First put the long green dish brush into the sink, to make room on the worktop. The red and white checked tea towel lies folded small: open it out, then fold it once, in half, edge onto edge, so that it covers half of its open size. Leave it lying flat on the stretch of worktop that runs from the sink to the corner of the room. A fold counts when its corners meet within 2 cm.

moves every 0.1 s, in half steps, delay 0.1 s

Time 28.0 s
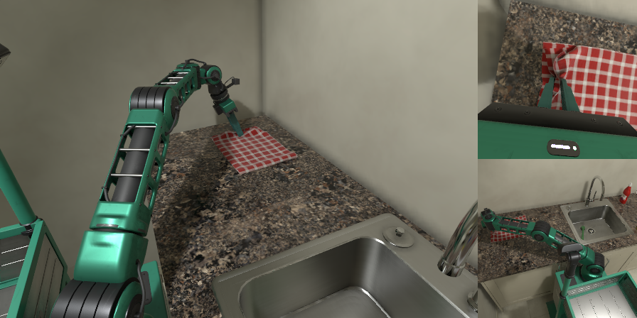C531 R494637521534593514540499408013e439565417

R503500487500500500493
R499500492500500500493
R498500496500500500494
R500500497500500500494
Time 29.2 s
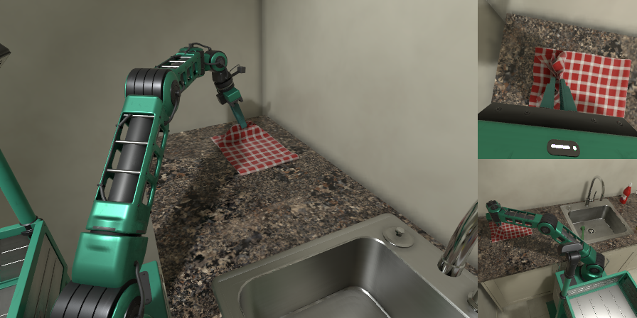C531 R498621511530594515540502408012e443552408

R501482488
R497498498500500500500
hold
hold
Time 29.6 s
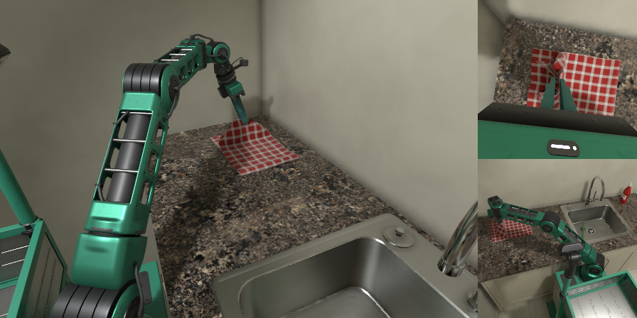C531 R499617508529595514540502408012e444549405

hold
hold
hold
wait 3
R508464473500500503500
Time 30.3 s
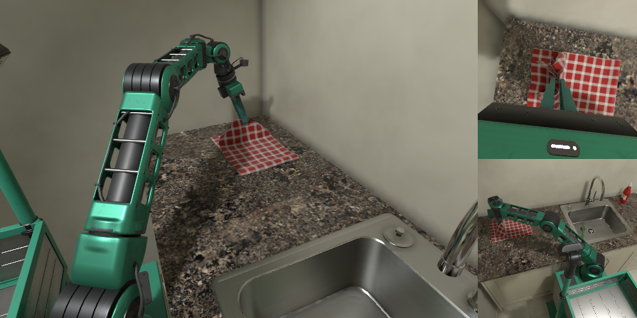C531 R499617508529595515540502408012e444549405

R520430445501500506500
R527414430502498507500
R528424428501498508500
R525428428501500508500
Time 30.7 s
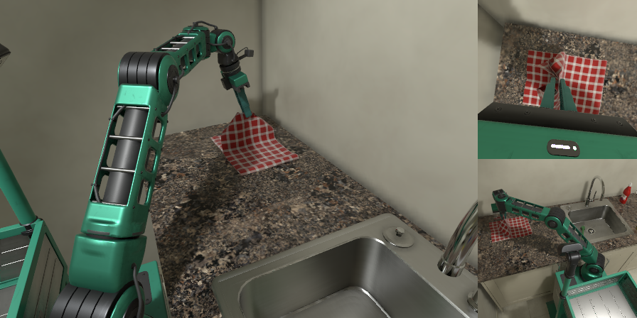C531 R503605499526595516540504409012e447540396

R529430424499500507500
R530438422499500507500
R532446416499500507500
R534460410501500508500
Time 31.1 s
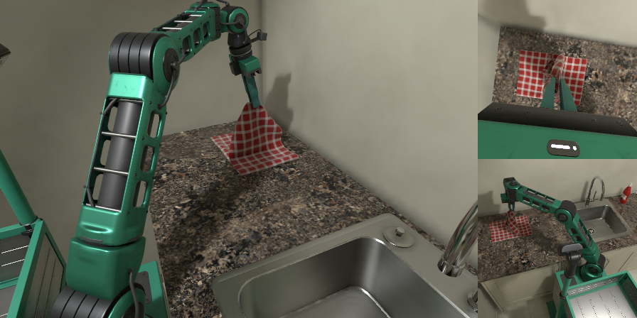C531 R510591483520597516540507409012e450530382

R537476407501500508500
R541490402499498507500e556482435
R538500403499498507500
R540508400499500507500
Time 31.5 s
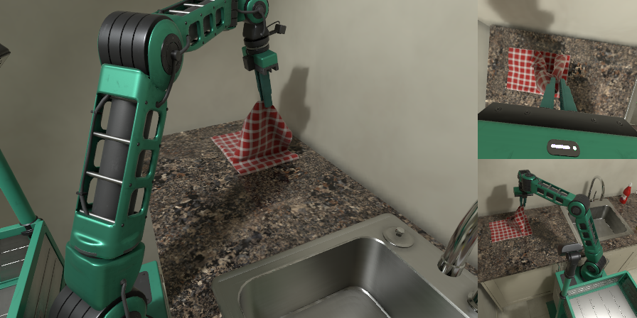C531 R519585463515597517541510409012e457522364

R537514404501500508500e533488432
R536526409501500508500
R532536413501500508500
R535552416501500508500
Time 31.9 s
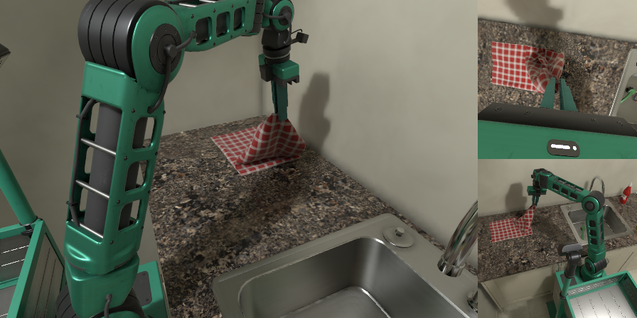C531 R527589442509598517540512409012e460517345

R533562419501500508500
R534566420502500507500
R531566425502500507500
R529568427501500508500
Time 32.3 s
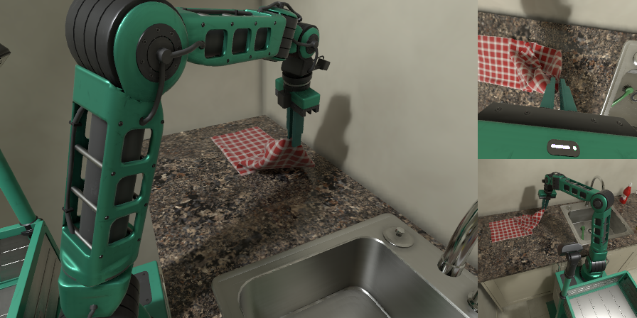C531 R535602425504598518540515410012e463515333

R529572424501500508500
R528572428499500507500
R526574431501500506500
R524570437501498506500
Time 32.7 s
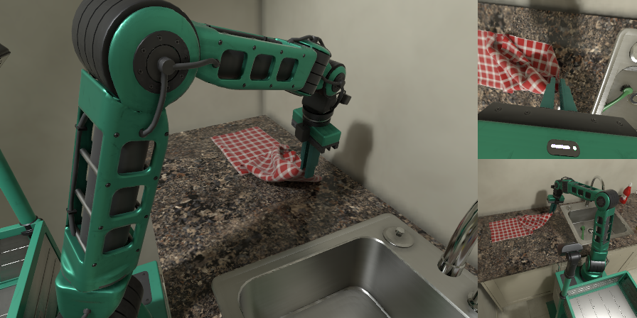C531 R541618409498598519539518410012e467516327

R524562440501500506500
R519550449501500506500
R517536452
R511520470
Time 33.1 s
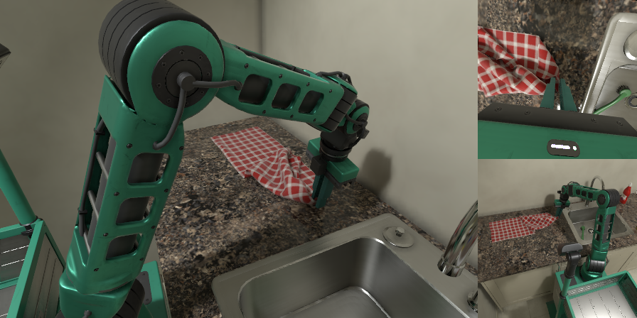C531 R546633396493598519539521410012e474519324

R501504488500500500500
hold
hold
hold
hold
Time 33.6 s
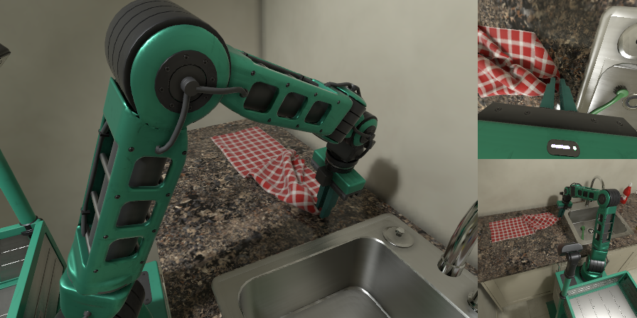C531 R548636392492598519539521410012e475519323

R499496502
R499494502
hold
hold
hold
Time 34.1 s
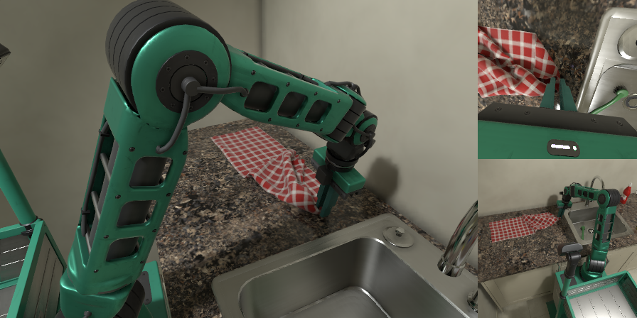C531 R548635393492598519539521410012e475519323

R498498499500500500514
hold
hold
hold
hold
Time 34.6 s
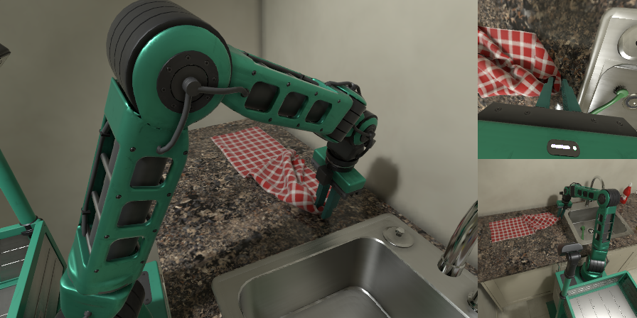C531 R548635393492598519539521410026e475519323

hold
R501496488
R510492465
R515472458
R508434476
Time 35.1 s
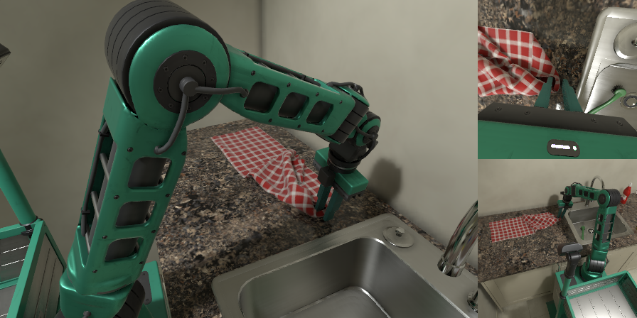C531 R549635390492598519539521410026e475519322

R499418504498494499504
R494436531497484498500
R493464551495474496508
R491478564494468495500
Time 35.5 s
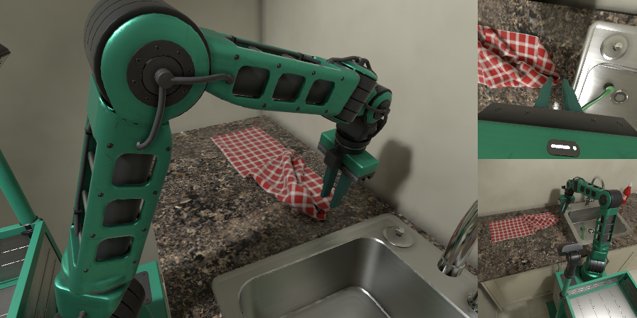C531 R550621390492598518544519412030e471517322

R490486568493468492503
R490488571493468492500
R490488571493466492505
R490490571493466492500
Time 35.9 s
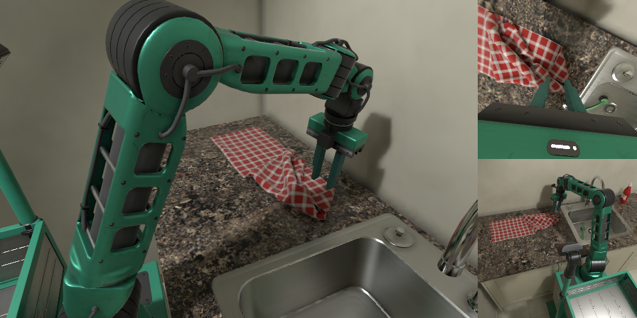C531 R549618405493599511565513425037e473519333

R492490569493468492504
R492492569493468492500
R491492567495468494504
R491494567495466494500
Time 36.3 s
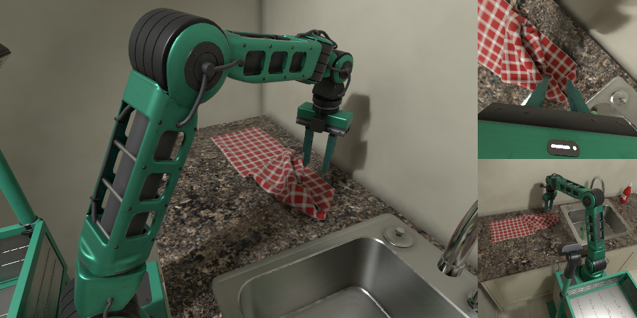C531 R548616420496600505582506443046e474522347

R493502568495472494500
R490510578496484495500
R490522588497492498500
R488534590
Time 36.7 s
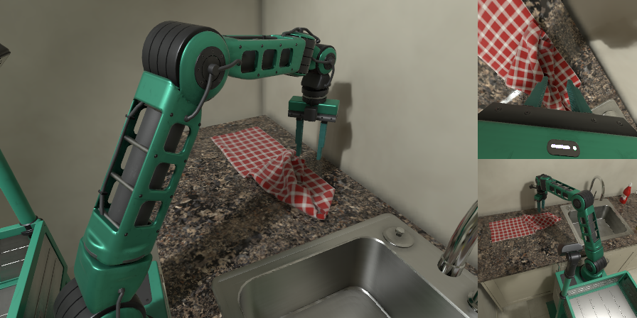C531 R546617436500600500592501460050e474527362

R490534571
R494518534
R497502508
hold
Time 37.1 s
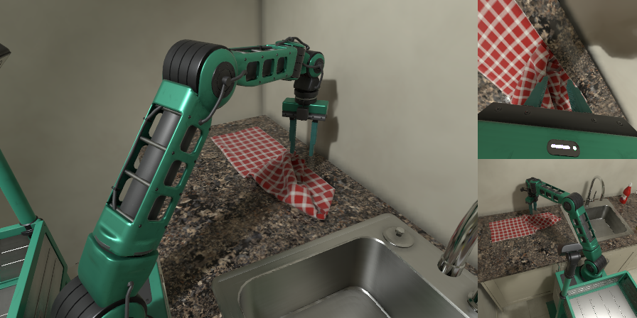C531 R545623451500600499592500462050e476535374

hold
hold
hold
hold
hold
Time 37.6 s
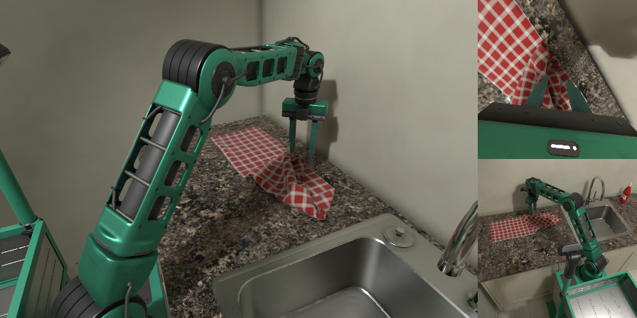C531 R545623451500600500592500462050e476535373

R497500498
hold
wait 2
R498522503501494498495
R498548506501488498490
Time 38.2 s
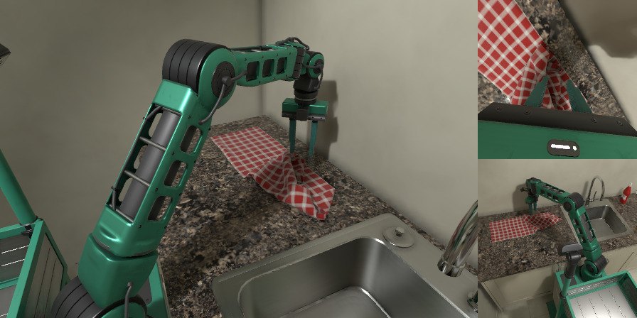C531 R545623451500600500592500462050e477534373

R499556504500486500500
R498550503500488500500
R498538503
R497526500
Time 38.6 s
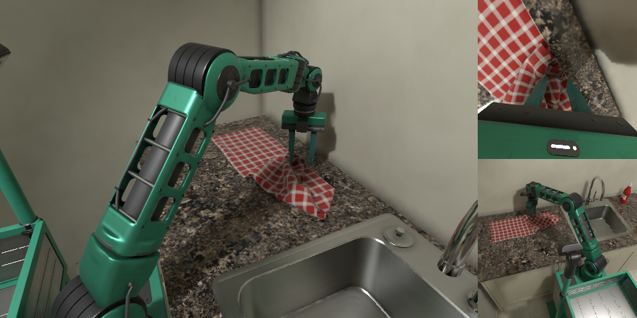C531 R545634452500600500595500470050e479536374

R497510500
R496502499501500498474
R492500501
R489498501500500500493
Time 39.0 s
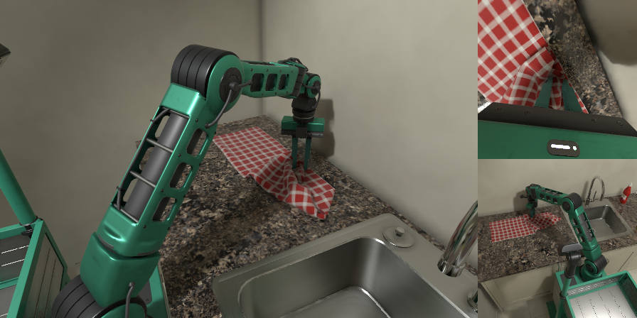C531 R545638452501600500596499471014e479537375

R485500503500500500493
R482500504
R482498504500500500495
R486498502
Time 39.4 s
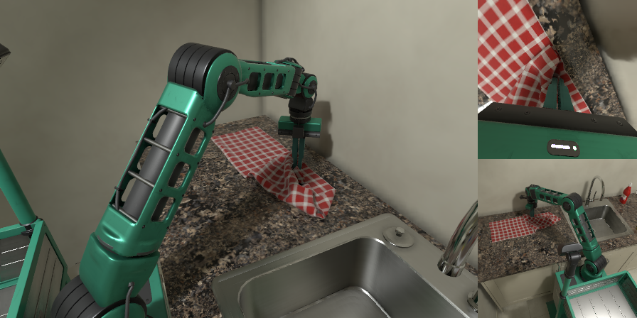C531 R542638453501600500596499471004e478536374

R492500501
R493500499
hold
hold
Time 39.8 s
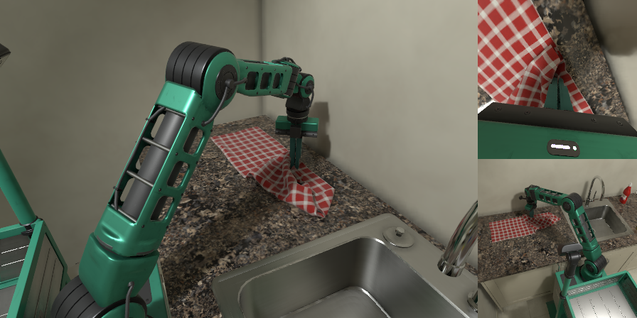C531 R540638454501600500596499471003e477536374

R497498500
hold
hold
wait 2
R508468481500488500500
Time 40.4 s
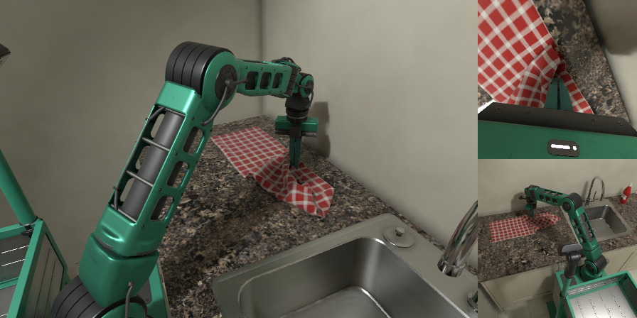C531 R540638454501600500596499471003e477536375

R517436462500478500500
R515420451500476500500
R509428446500476500500
R502430438500474500500
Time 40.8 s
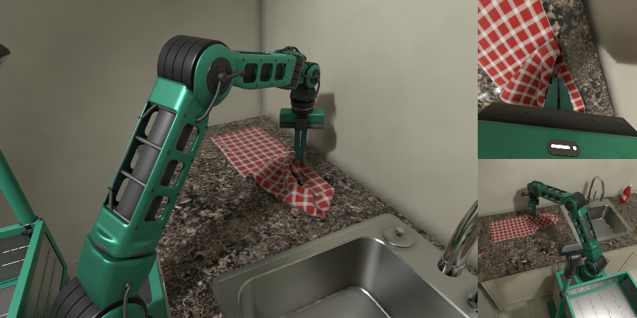C531 R543628447501600500599499483003e475532370

R499434433500472500500
R493438431499472502500
R487442429499472502500
R481450430500474500500
